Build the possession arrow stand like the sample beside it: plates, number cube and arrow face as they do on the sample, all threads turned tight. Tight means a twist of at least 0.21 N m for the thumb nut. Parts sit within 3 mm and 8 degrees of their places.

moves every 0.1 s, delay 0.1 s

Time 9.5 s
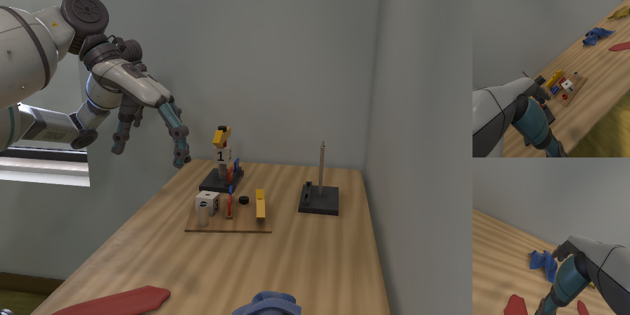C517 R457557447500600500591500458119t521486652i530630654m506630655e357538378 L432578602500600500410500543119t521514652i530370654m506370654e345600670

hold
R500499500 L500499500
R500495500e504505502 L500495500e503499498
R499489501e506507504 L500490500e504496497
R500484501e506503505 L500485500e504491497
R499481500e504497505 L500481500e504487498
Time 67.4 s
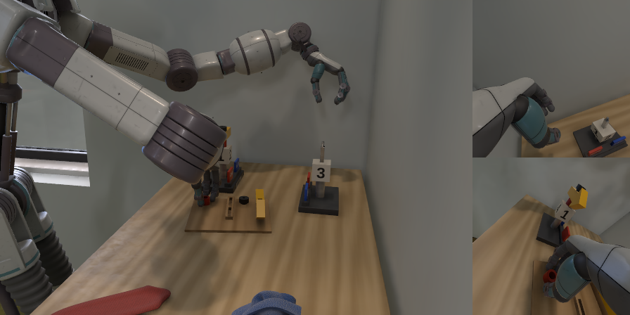C517 R473630573500600500545500589025t522536653i534581655m509581654e475550436 L577561630492593464402500520041t521472653i530412654m506411654e449539643

Rt500505498i499497499m500499499
Rt500506498m500498499
Rm500498499
R500498500t501505499i500496499m500497499
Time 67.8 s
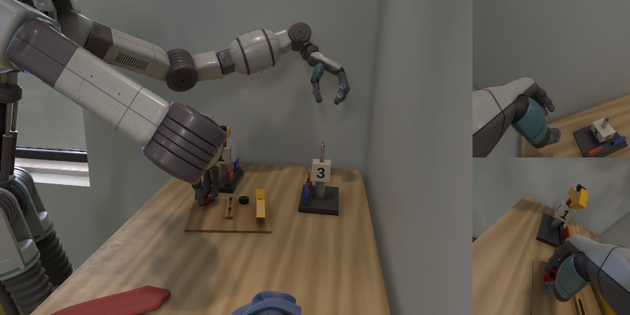C517 R473630573500600500545500589022t521538652i533581655m509581654e475550436 L577561630492593464402500520041t521472653i530412654m506411654e449539643

R500496500
R500491500t501506499
R500485500i499496499
R503466500e509480497
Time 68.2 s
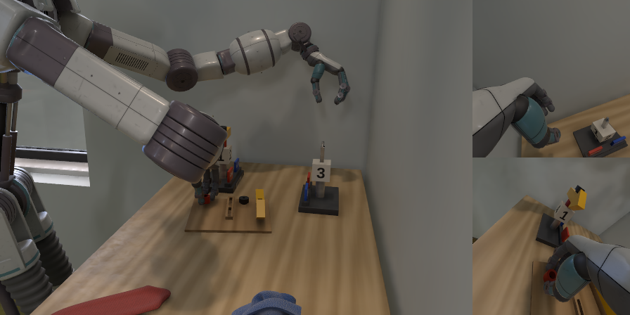C517 R473629573500600500545500589022t522538653i534580654m509580654e476549436 L577561630492593464402500520041t521472653i530412654m506411654e449539643

R506447500e514468497
R514437501t500507498i499495499m500497499e516460498
R521439503e515460499
R531443504e515460501
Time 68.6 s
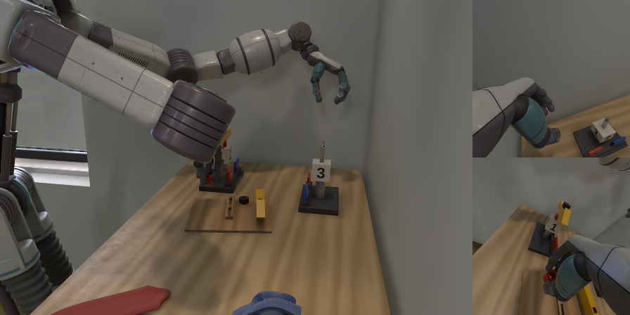C517 R477607573500600500545500589022t522538653i533580654m509580654e482534435 L577561630492593464402500520041t521472653i530412654m506411654e449539643

R539447505e514461501
R547455505e511464503
R553460505e509467504
R557466505e508472507
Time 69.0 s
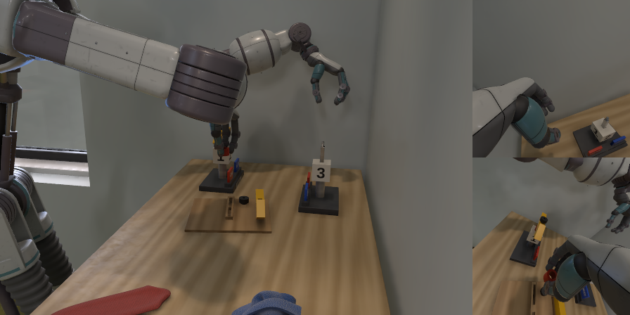C517 R491589574500600499545501589022t521538652i533580655m509580654e485523435 L577561630492593464402500520041t521472653i530412654m506411654e448539643

R558472505e508478509
R560478506e508483513
R563480507e507486516
R565485507e507490519
